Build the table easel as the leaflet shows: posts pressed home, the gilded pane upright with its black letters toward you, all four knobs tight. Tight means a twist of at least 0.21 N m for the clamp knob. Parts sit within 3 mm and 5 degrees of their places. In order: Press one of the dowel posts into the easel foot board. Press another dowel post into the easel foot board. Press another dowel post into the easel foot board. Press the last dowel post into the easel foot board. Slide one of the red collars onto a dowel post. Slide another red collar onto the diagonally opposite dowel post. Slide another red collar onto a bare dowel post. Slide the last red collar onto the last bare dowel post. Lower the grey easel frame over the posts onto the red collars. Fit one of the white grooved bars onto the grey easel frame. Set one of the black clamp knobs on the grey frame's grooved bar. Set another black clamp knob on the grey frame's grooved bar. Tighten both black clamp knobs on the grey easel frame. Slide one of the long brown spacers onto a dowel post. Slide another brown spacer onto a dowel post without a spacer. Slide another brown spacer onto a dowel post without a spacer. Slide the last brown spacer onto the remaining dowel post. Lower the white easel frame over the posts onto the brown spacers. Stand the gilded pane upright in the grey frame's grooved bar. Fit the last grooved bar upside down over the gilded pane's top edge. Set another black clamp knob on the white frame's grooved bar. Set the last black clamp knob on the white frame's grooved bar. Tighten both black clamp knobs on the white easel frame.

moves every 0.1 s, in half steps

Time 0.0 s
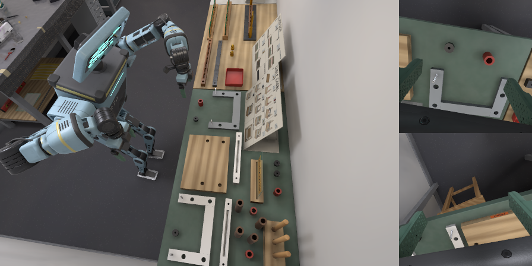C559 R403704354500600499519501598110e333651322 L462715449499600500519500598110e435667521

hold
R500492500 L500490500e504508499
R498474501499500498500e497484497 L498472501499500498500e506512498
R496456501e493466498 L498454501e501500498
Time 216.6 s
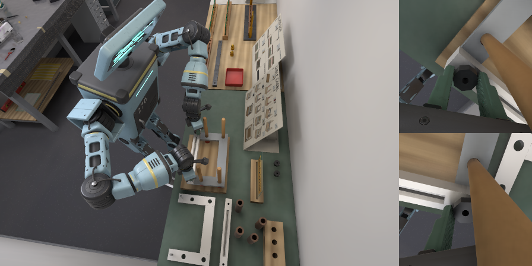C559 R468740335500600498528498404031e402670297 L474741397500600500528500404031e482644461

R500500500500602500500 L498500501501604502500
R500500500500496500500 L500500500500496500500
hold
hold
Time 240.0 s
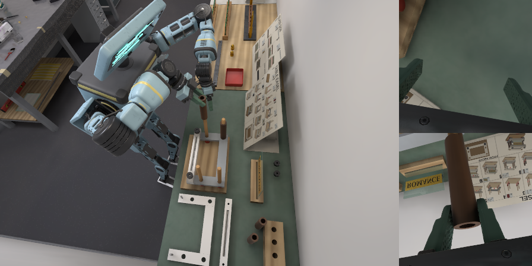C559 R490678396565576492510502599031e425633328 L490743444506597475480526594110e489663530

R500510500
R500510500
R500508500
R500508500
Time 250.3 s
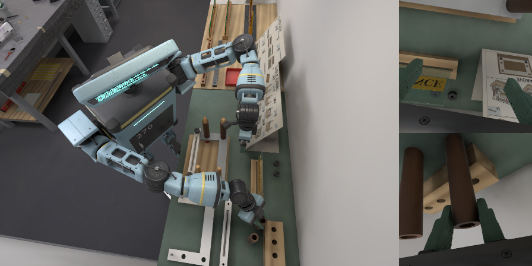C559 R548744285551577461559502581031e444688315 L532723371499600501521500598110e535655446

R500472500
R493450506
R481430520500498500500
R469418530500496500500
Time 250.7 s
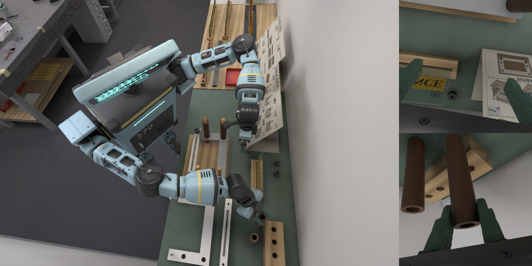C559 R546734287551576461559502581031e441680309 L532723371499600500521500598110e535655446

R459418544500490500500
R451422554502484501500
R446418562502478501500
R441410568501472502500
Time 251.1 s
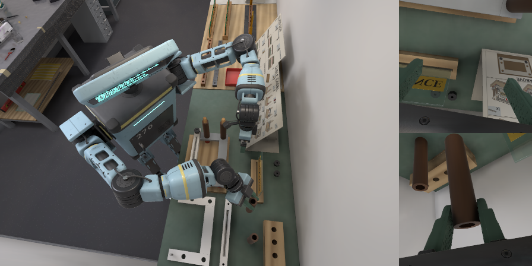C559 R535714300557576468547502588031e430664297 L532723371499600501521500598110e535655446

R438406573500470500500
R438404573500470500500
R436404573501472502500e447440483
R436404573501472502500e447440489
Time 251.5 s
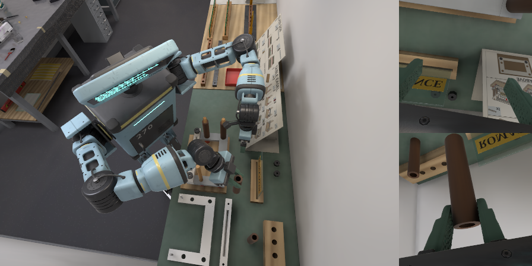C559 R520693315562576480527503596031e418651291 L532723371499600501521500598110e535655446

R438404573501472502500
R438406573502474501500
R446432562502480501500
R456462549500488500500
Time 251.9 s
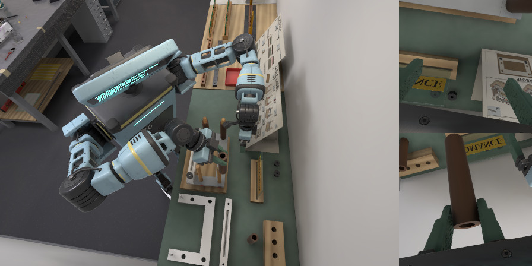C559 R508676329564576491511502599031e408641290 L532723371499600501521500598110e535655446

R474492531
R489512514
R499518502
hold
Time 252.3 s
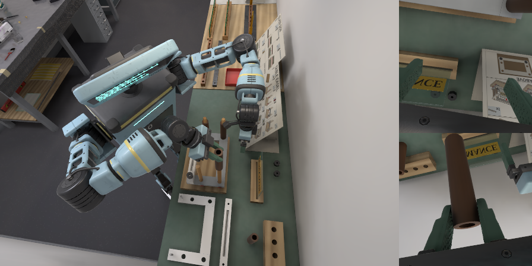C559 R505678332564576492510502599031e407640290 L532723371499600501521500598110e535655446

hold
R500500500
hold
R500502500
R500506500
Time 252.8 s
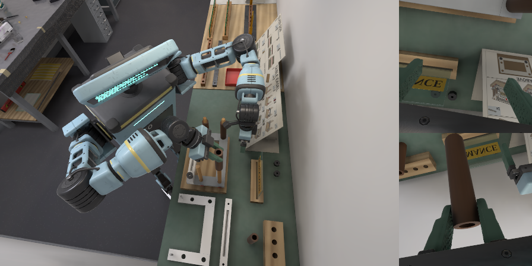C559 R505678332564576492510502599031e407640290 L532723371499600501521500598110e535655446

R500508500
R502508499
R502508499
R500510500
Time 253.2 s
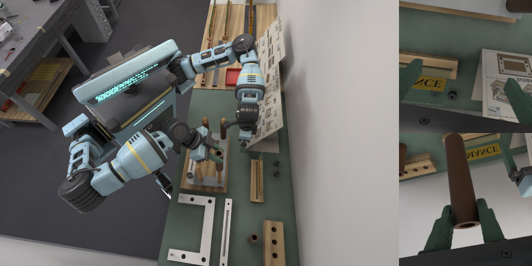C559 R506680332564576492510502599031e408641289 L532723371499600501521500598110e535655446

R498510501
R500510500
R500508500
hold
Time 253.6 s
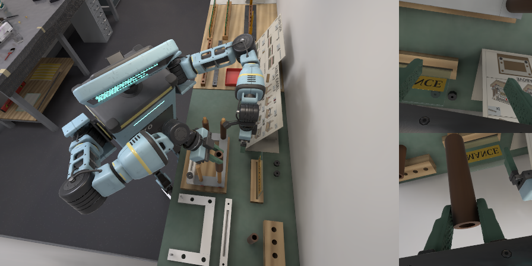C559 R505682332564576492510502599031e408642289 L532723371499600501521500598110e535655446

hold
R500514500
R500534500
R500558500e507518494
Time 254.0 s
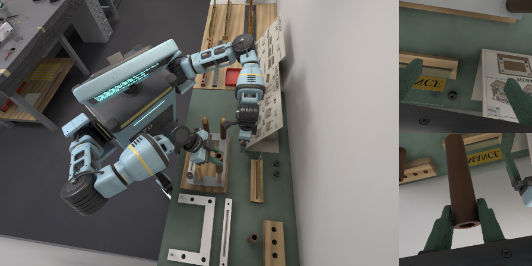C559 R505687332564576492510502599031e408644288 L532723371499600501521500598110e535655446

R500576500e508524491
R500584500
R500586500
R500584500
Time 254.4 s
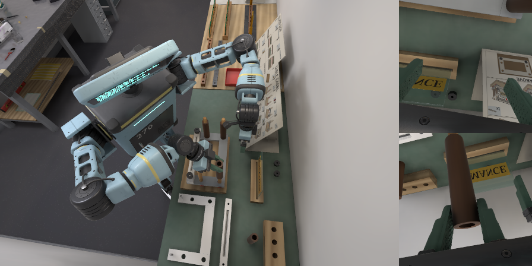C559 R505705332564576492510502599031e411651286 L532723371499600500521500598110e535655446

R500584500
R500574500
R498562501
R498544501
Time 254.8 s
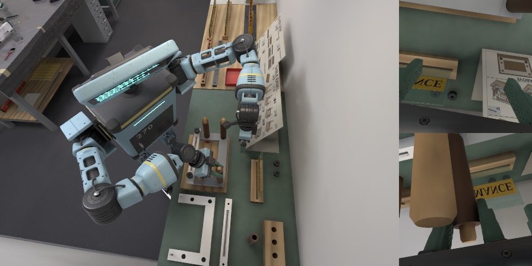C559 R506719332565576492510502600031e414660285 L532723371499600501521500598110e535655446

R500526500
R500512500
hold
hold
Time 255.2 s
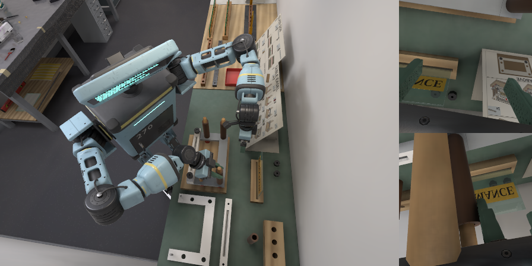C559 R506723332565576492510502600031e414662284 L532723371499600500521500598110e535655446

R500502500500500500515
hold
R500500500
hold
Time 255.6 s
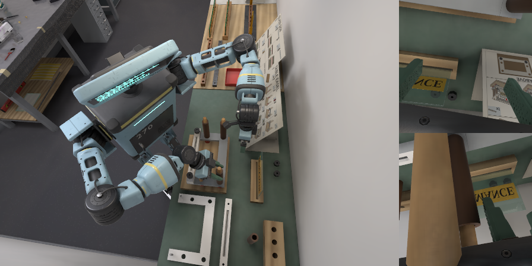C559 R505723332565576492510502600046e414662284 L532723371499600501521500598110e535655446

R494490502
R484478503
R477458501500500500504
R475436501e473454500
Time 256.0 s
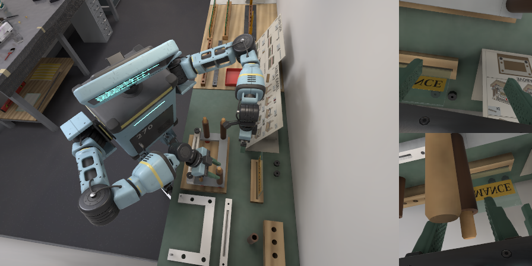C559 R502716332565576492510502599050e412659284 L532723371499600501521500598110e535655446

R510436491500506500500
R572452474500516500500
R602486449501524502500
R588512417500530500500
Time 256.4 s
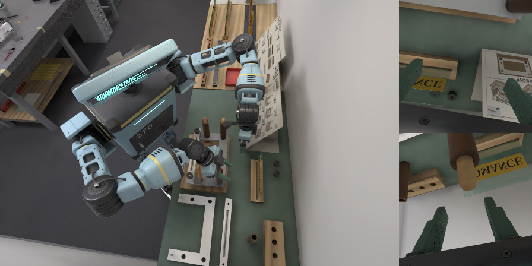C559 R514708327563576485520502598050e416654289 L532723371499600501521500598110e535655446

R557534391500532500500
R532546376499530498500
R520552373499530498500
R519556373500530500500e507534494
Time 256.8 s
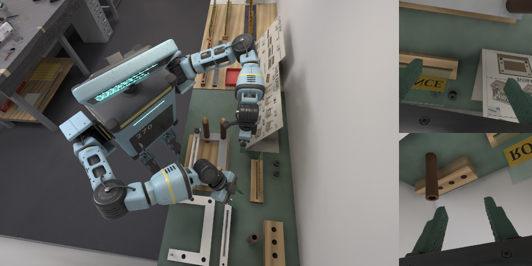C559 R524718298557576470545501589050e419662288 L532723371500600501521500598110e535654446

R516552387500526500500
R514542406498522499500
R508530429498518499500
R505522453500512500500
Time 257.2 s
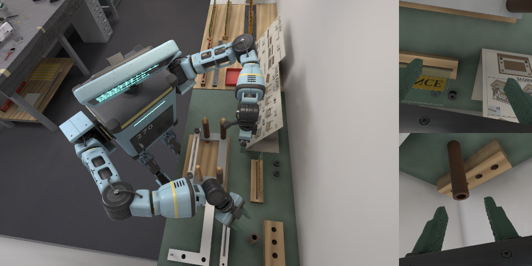C559 R526727280552576462558501581050e422669288 L532723371499600500521500598110e535655446

R503512476
R502504491
hold
hold
hold
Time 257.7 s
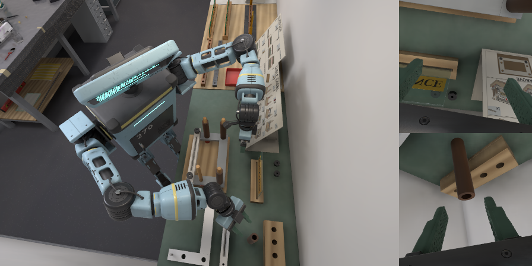C559 R527728278552576461559501581050e422670288 L532723371499600501521500598110e535655446

hold
R507510496
R514520490
R523534485
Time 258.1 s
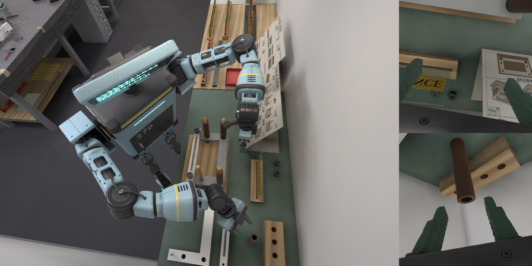C559 R529731276552576461559501581050e424672289 L532723371499600501521500598110e535655446

R527538479
R528540481
R524534482
R520532484
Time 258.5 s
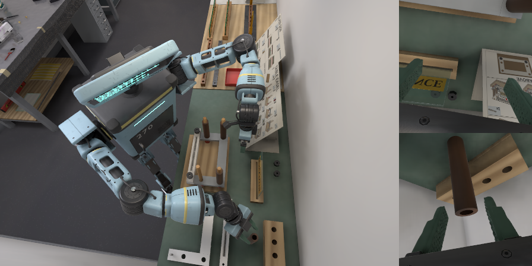C559 R534739273551577462559501581050e429679294 L532723371499600501521500598110e535655446

R520530484
R517524487
R512516492
R505508496
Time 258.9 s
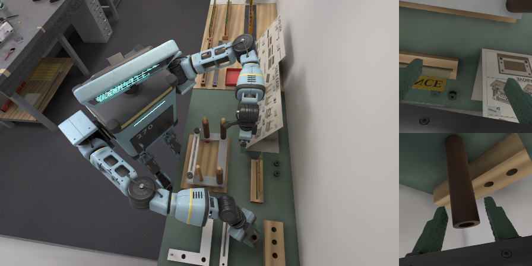C559 R538744270551577462559501581050e434685299 L532723371499600501521500598110e535655446

hold
R500500500
hold
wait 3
R502500501
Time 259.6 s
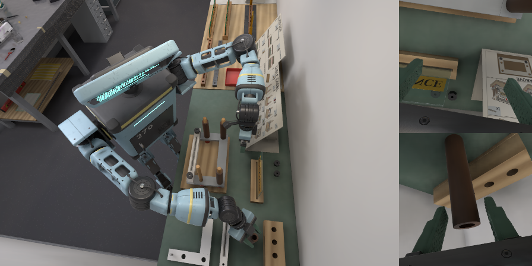C559 R538744270551577462559501581050e434685299 L532723371499600501521500598110e535655446

hold
hold
hold
R500500500500500500460
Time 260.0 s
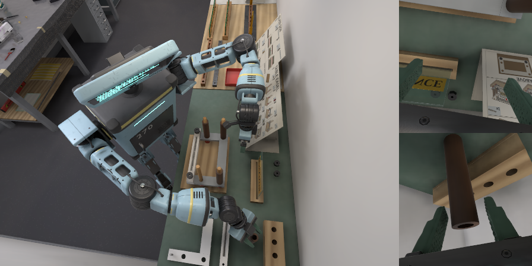C559 R538744270551577462559501581050e434685299 L532723371499600501521500598110e535655446

R500500500500500500460
R500500500500500500460
hold
hold
hold
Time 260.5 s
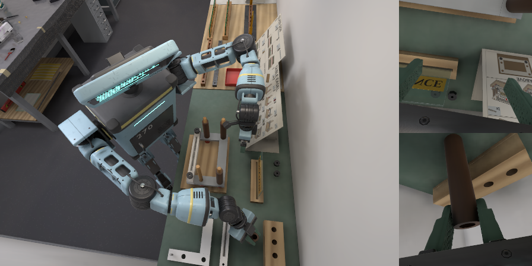C559 R538744270551577462559501581030e434685299 L532723371499600501521500598110e535655446

R500492500
R501478502
R496452507
R484428517
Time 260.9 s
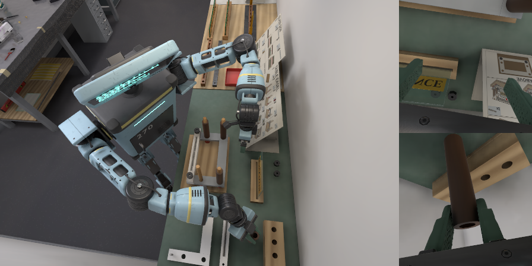C559 R537737272551577461559501581030e433682298 L532723371499600501521500598110e535655446

R470412534
R455410553
R444412563
R440412566
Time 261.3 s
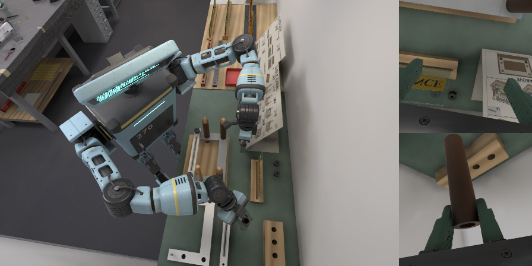C559 R529720281552576461559502581030e424666290 L532723371499600501521500598110e535655446

R441412570
R441414570
R440418570
R438420573
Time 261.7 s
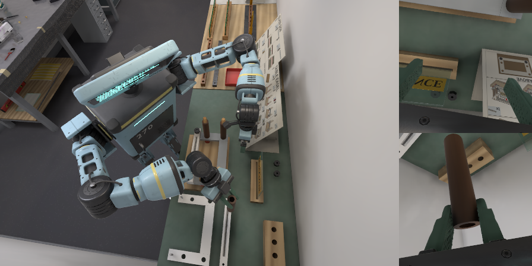C559 R514699297552576461559501581030e414652288 L532723371499600501521500598110e535655446

R435424576e467438510
R434428578
R432432581
R430440581
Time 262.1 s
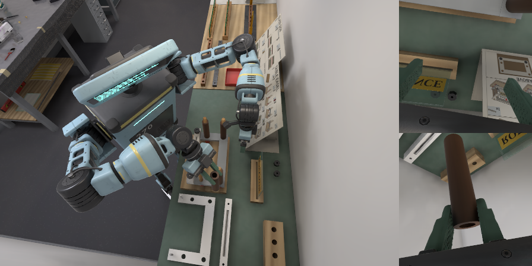C559 R499683314552575460559501581030e407640290 L532723371499600501521500598110e535655446

R430442581
R432444581
R440462572e485458525
R456492555e492470521
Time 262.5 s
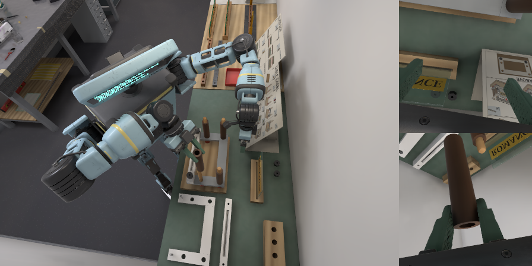C559 R485674330553575460559501581030e402630294 L532723371499600500521500598110e535655446

R472514533e501490510
R489524514
R499518502
R500510500
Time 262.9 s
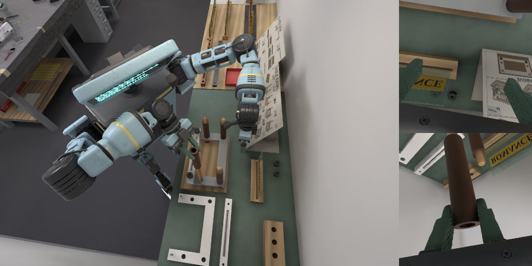C559 R483678333552576461559501581030e403629295 L532723371499600501521500598110e535655446

hold
hold
R500502500
R502506499
R500508500
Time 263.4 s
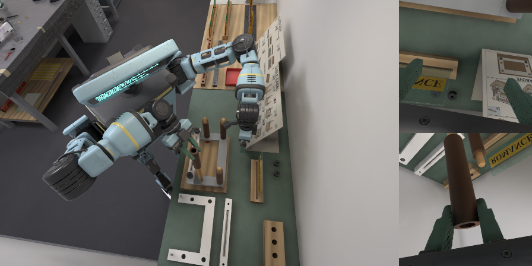C559 R483678333552576461559501581030e403630295 L532723371499600501521500598110e535655446

R500508500
R500508500
R500510500
R500510500
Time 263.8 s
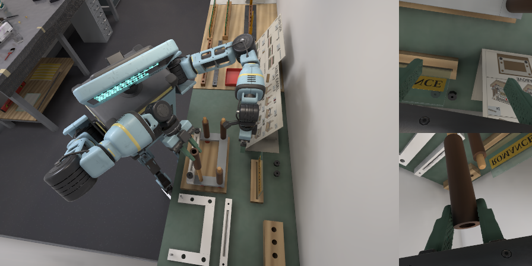C559 R483680333552576461559501581030e404631295 L532723371499600501521500598110e535655446

R500510500
R500508500
hold
hold
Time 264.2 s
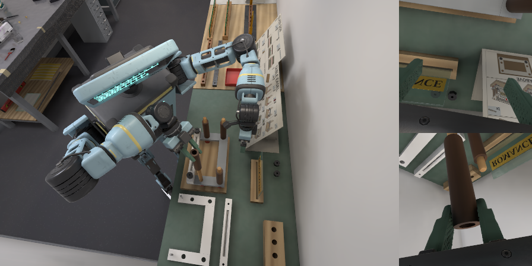C559 R483682333552576461559501581030e404631295 L532723371499600501521500598110e535655446

hold
hold
R500514500
R500534500
R500558500
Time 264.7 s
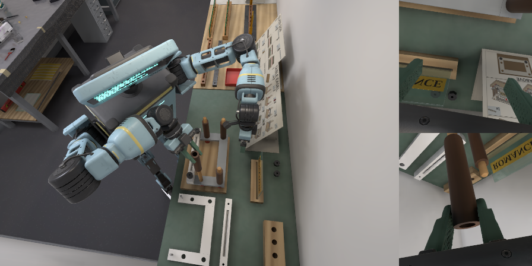C559 R483687333553575461559501581030e405633294 L532723371499600501521500598110e535655446

R500574500
R500584500
R500586500e527534494
R498586501e528534496
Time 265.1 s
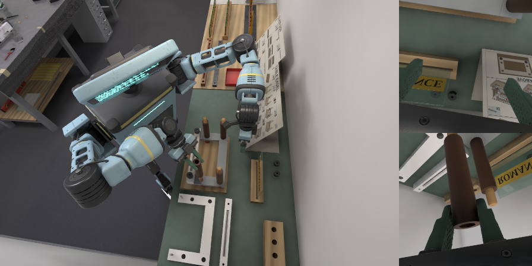C559 R483705333553575461559501581030e411640292 L532723371499600501521500598110e535655446

R498584501e530540497
R500574500500498500500e526538496
R500560500
R498546501
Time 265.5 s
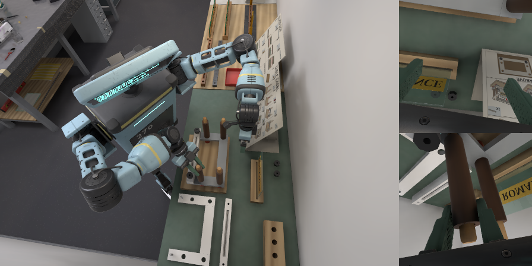C559 R483720333553575462558500582030e417648292 L532723371499600501521500598110e535655446

R500526500
R500510500
hold
hold
hold
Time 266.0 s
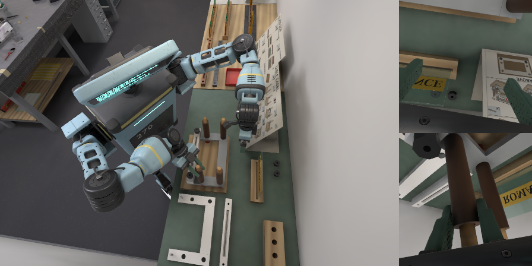C559 R483722333554575462558500582030e418650292 L532723371499600500521500598110e535655446

R500502500500500500516
R499498502 L501498502501500502500
R492488507 L505488509501500510500
R484472511500500500517 L513472521504500520500
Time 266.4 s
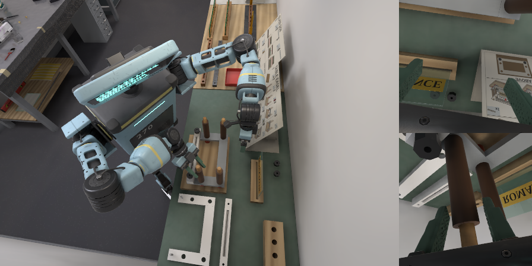C559 R483722334554575462558500582046e418649292 L532723371498600501521500598110e535655447

R479450513 L524450539508502535500
R483440505501504502500 L532430551510502549500
R520458469504514507500 L532428551510502549500
R562486427512526513500 L528440544509502543500
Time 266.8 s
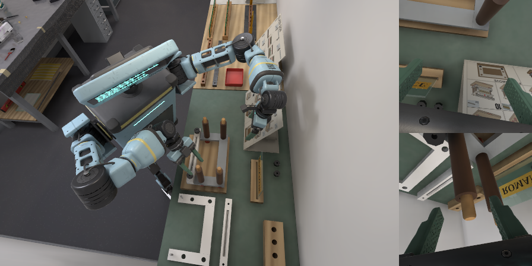C559 R481711333550577460562501579063e414644292 L538708382466594507522501598110e535657451

R573510403520540519500 L521458529507502531500e501500489
R564524399525550522500 L513474517506502519500e498492488
R538544403529554521500 L504486507e500496492
R514566406530554518500 L501496504
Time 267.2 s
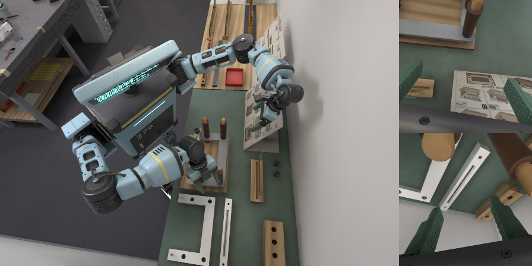C559 R494716312523590463585500553063e417652290 L542702386451586511523501597110e535657449

R493584412531552514500 L500500500
R480592418530550510500
R475594424531548507500
R477590430530546503500e480560477
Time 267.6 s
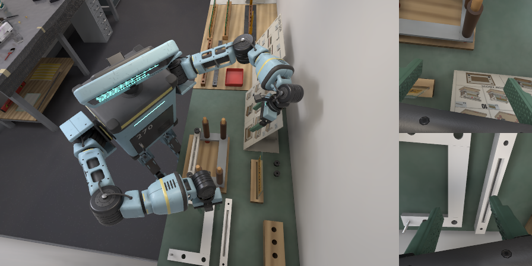C559 R491736293502598481599501517063e415667284 L542702386451586511523501597110e535657449

R480576441525538501500
R486560452519530501500 L500500500501500502500
R490542467513522500500
R494524481508512498500
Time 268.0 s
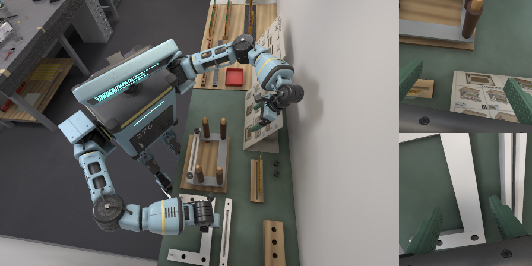C559 R487750283498600497600501492063e412677281 L542702386450586511523501597110e535657449

R498508492504506499500
R499504498
hold
hold
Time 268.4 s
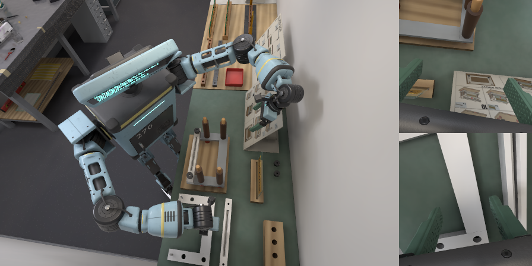C559 R487751282499600499599501490063e412678281 L542702386450586511523501597110e535657449

R500512500
R501526502
R501544502
R500552500
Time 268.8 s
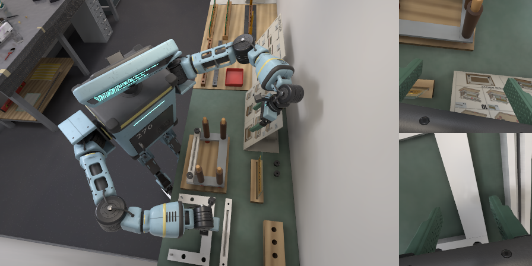C559 R487757282499600498599501490063e413681281 L542702386450586511523501597110e535657449

R500552500
R500544500
R500542500499500498500
R500542500
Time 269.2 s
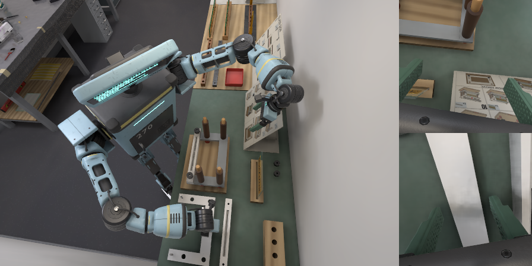C559 R487767282499600499599501490063e414687282 L542702386450586511523501597110e535657449

R500532500
R500522500
R500510500
hold
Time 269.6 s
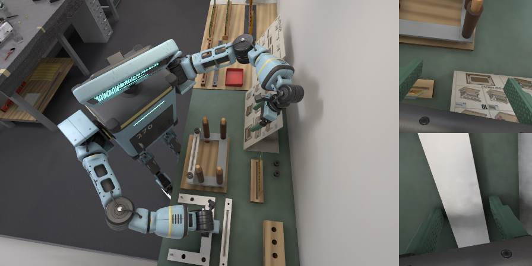C559 R487772282499600499600501490063e414690283 L542702386450586511523501597110e535657449

R500500500
hold
R500500500500500500460
R500500500500500500460
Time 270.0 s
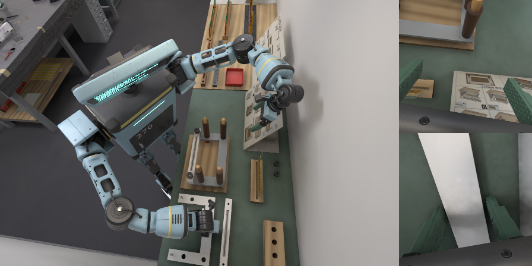C559 R487772282499600499600500490048e414690283 L542702386450586511523501597110e535657449

R500500500500500500460
R500500500500500500490
R500496500500500500490
R500482500500500500490
R500462500
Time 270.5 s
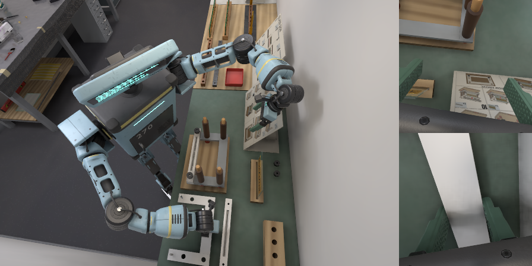C559 R487771282500600499600500490045e414689282 L542702386450586511523501597110e535657449

R501434502
R500408500
R499388498
R500378500e490432495
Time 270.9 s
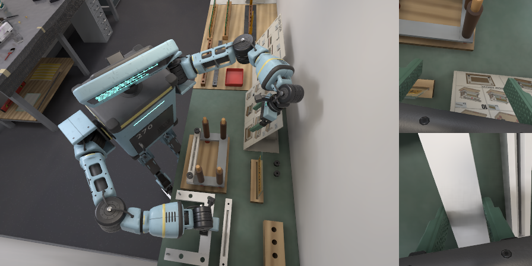C559 R487753282500600498599500490045e411680280 L542702386450586511523501597110e535657449

R500374500e492430500
R499370502e493434504
R501368504e497436509
R501372510
